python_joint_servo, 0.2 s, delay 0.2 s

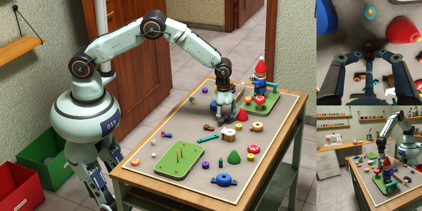R joints -21 52 76 -2 47 56, 559 222 31, 0 0 -100, 83 -56 0, 22, tips 0 -19 146, 17 10 145, -16 10 145. Torso joints 306. Base. Camera 1229 -1314 1126, -47 71 -52, 86 51 -9
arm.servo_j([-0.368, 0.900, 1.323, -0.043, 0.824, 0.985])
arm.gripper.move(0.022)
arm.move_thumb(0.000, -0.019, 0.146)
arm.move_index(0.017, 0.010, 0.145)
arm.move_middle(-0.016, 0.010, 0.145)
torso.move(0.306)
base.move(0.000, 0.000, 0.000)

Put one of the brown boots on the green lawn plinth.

arm.servo_j([-0.340, 0.824, 1.378, -0.039, 0.844, 1.042])
arm.gripper.move(0.007)
arm.move_thumb(0.000, -0.010, 0.142)
arm.move_index(0.006, 0.003, 0.140)
arm.move_middle(-0.005, 0.003, 0.140)
